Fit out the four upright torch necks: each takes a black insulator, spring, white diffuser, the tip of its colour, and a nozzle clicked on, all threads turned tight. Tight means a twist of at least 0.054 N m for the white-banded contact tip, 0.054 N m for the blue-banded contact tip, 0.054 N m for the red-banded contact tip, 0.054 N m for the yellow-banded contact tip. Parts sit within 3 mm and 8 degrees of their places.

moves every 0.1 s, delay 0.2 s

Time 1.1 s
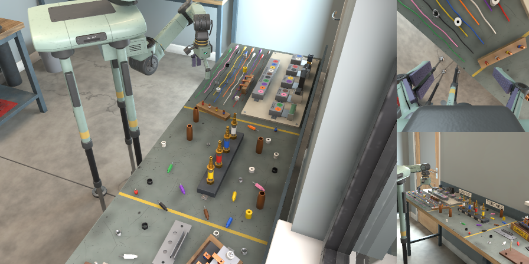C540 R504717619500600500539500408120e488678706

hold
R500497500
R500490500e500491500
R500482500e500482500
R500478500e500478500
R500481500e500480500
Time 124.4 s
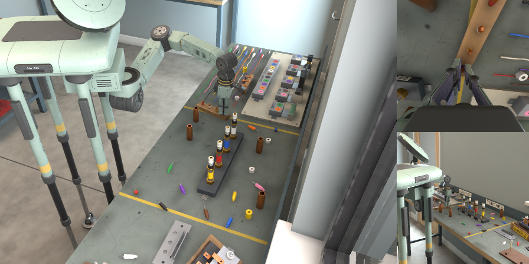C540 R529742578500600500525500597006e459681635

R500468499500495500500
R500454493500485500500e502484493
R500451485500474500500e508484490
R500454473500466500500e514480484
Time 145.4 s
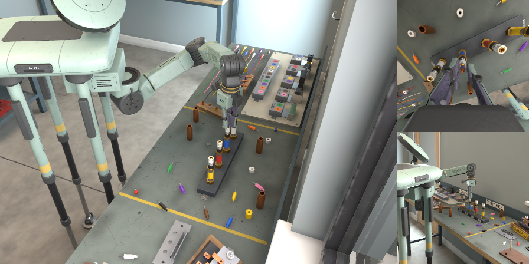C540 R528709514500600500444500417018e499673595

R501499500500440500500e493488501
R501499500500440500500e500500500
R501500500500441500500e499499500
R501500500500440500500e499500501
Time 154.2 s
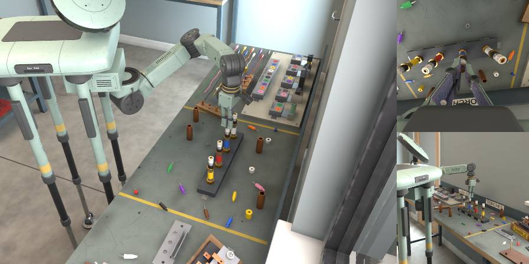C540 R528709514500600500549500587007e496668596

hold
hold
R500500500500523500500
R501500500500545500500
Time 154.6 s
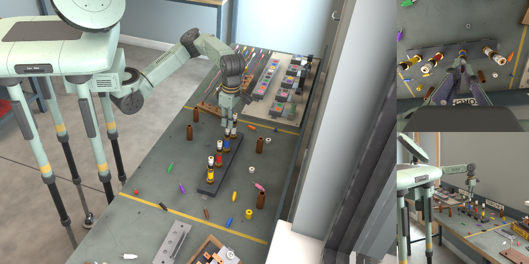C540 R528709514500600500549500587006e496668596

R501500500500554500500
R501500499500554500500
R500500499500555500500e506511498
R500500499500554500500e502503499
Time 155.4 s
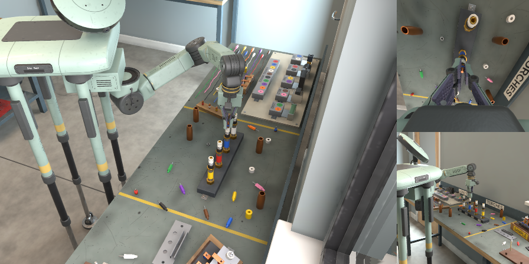C540 R529709514500600500593500464006e501676595

R500500500500555500500e500500500
R500500500500551500500
R500500500500533500500
hold
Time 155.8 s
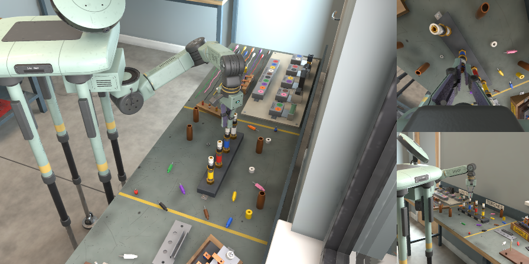C540 R528709513500600500539500408006e501678594

R500500500500503500500
R500500500500501500500
R500500500500502500500e497494501
R500500500500508500500e494488502
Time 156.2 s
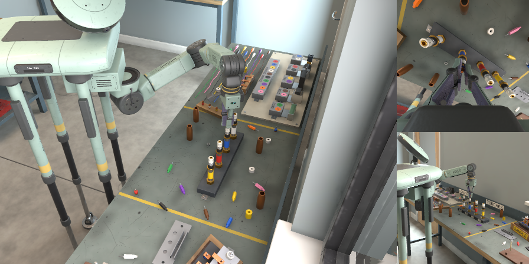C540 R528709513500600500520500402005e502679594

R500500500500515500500e495490501
R500500500500512500500
hold
hold
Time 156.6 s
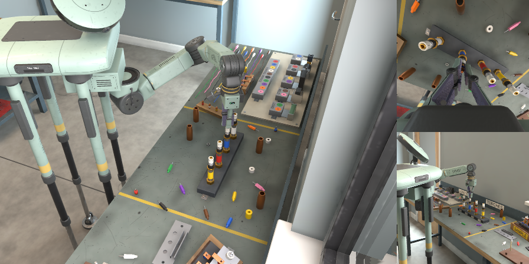C540 R528709513500600500506500400005e500675595

R500500500500523500510
R500500500500545500500e502504499
R500500500500553501500e502503499
R500500501500551500500e502504499
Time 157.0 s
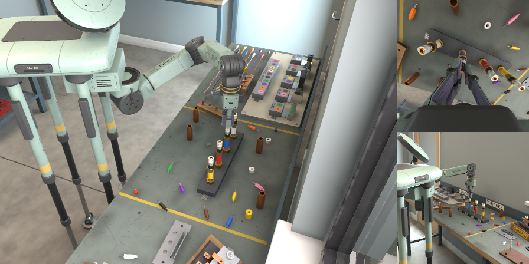C540 R528709513501600500483500401009e501677595

R501500500500531500500
R500500500500512500500
R499499500500502500500
hold
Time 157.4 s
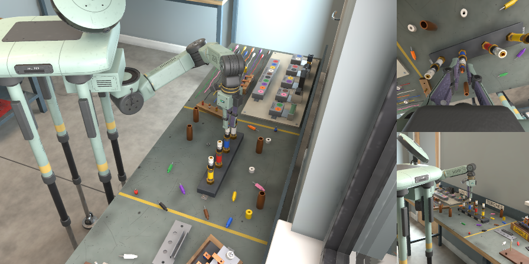C540 R528709513500600500432500427016e502679594

R500500500
hold
R500492500500499500508
R500477500500497500500
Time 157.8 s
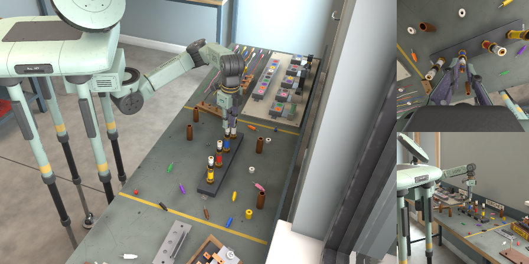C540 R528708513500600500432500427016e502679594

R499465505500490500500e491476497
R496460514500478500500
R493473527500468500500
R490497540500461500500
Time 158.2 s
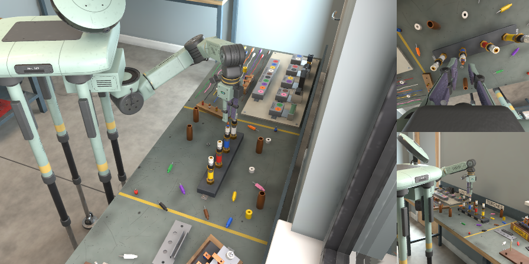C540 R527694518500600500450500413024e498670594

R488517547500459500500
R487524551500457501500e461501547
R487524549500457501500e458499542
R487524549500457501500e455500539
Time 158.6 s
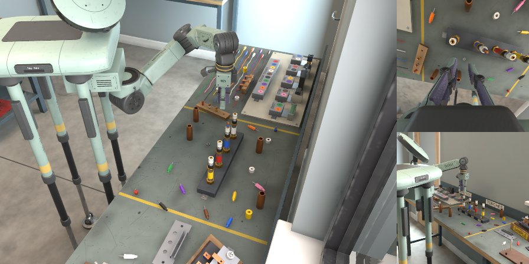C540 R522699535500600499501499400024e484668611

R486524549500458501500
R487523549501458501500
R487523549501457500500
R487524549500457500500
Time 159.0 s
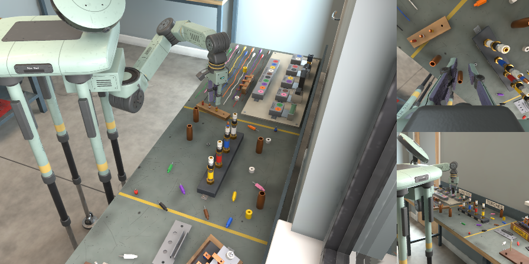C540 R516710556500600500561500420024e464669627

R487524549500457500500e456516523
R487524549500457501500e459518519
R488524549500458501500
R487524549501459500500
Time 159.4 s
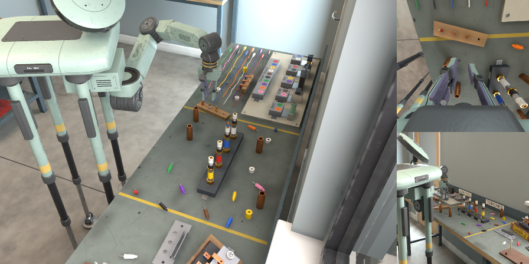C540 R510722580500600499598500481024e443674636

R489523540501467500500
R493522528501479500500
R496517516500489500500
R498508506500496500500
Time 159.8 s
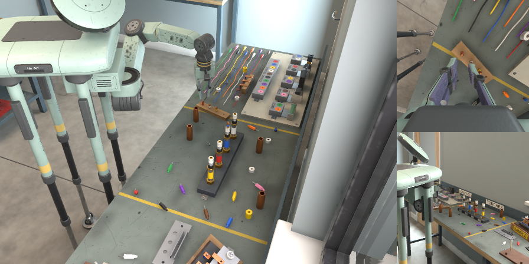C540 R506732595500600500597500523024e427677639

hold
hold
R501509499
R501518499
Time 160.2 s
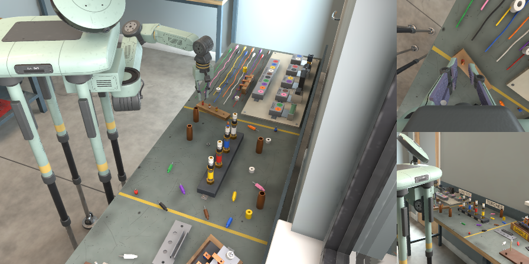C540 R505733596500600500597500525024e426678640

R501521500
R501518500500500500483
R500511500
R500505500
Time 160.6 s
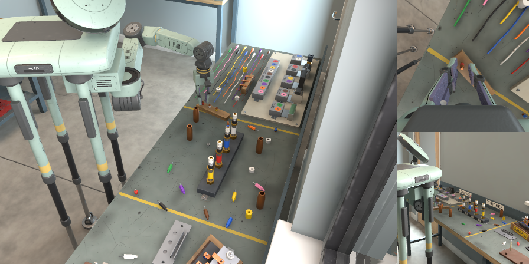C540 R506740596500600500597500525023e427681641

hold
hold
hold
hold
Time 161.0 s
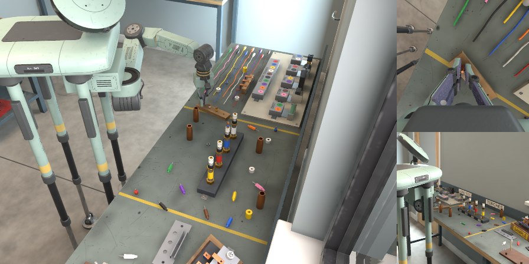C540 R506742596500600500597500525007e427682641

R500500500500500500497
hold
hold
R500484499500499500500
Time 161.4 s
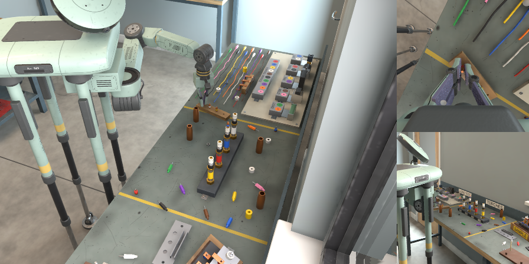C540 R506742596500600500597500525006e427682641

R500468497500495500500
R502458488501485500500e507480493
R503456476501475500500e517482492
R505462464500467501500e528486492
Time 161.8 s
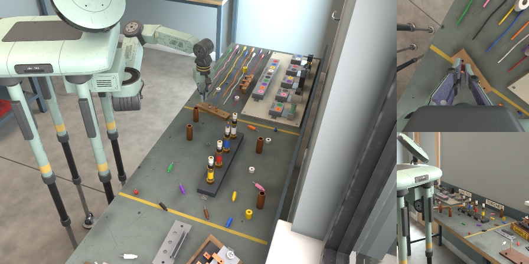C540 R506728592500600500592500540006e428676639

R506469455500462501500e536488491
R507476448500460500500e543489489
R507482446500461500500e543489486
R506484445499460500500e547493483
